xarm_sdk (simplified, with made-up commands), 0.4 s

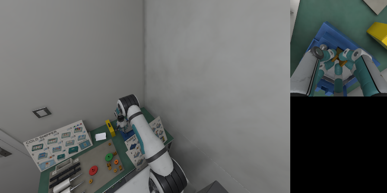R 662 -11 131, 1 -2 -100, 96 -28 2, 23, tips 0 -21 148, 13 -4 144, 12 17 148, -10 13 147, -16 -6 146. Base. Camera 17 139 1033, 67 -44 -60, -55 -83 0
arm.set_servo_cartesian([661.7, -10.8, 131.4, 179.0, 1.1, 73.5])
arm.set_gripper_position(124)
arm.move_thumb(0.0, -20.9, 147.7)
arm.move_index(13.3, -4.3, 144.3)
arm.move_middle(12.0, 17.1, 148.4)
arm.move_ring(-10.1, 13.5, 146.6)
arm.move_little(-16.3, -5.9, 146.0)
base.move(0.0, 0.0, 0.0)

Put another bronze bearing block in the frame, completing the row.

arm.set_servo_cartesian([661.6, -10.2, 125.5, 178.9, 1.0, 73.5])
arm.set_gripper_position(44)
arm.move_thumb(1.0, -10.2, 142.8)
arm.move_index(11.3, -4.8, 143.3)
arm.move_middle(2.0, 4.1, 139.9)
arm.move_ring(-4.3, 11.0, 143.7)
arm.move_little(-10.8, -7.4, 143.6)
base.move(0.0, 0.1, 0.0)
